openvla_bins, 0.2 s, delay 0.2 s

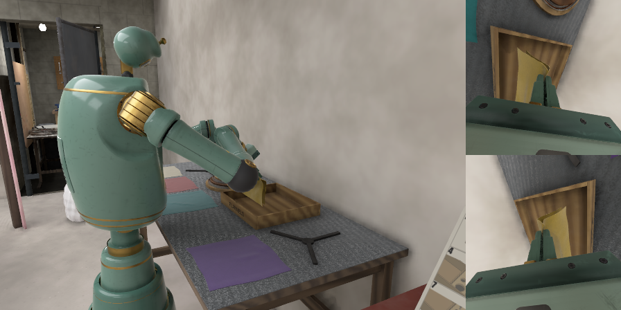R 95 81 1249, 57 71 42, -71 68 -19, 2. L 12 42 1422, 56 71 44, 71 -68 20, 2. Base. Camera 540, -1 -98 -22

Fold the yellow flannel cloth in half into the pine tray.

138 129 134 130 129 126 0 139 129 134 129 128 125 0 128 128 128
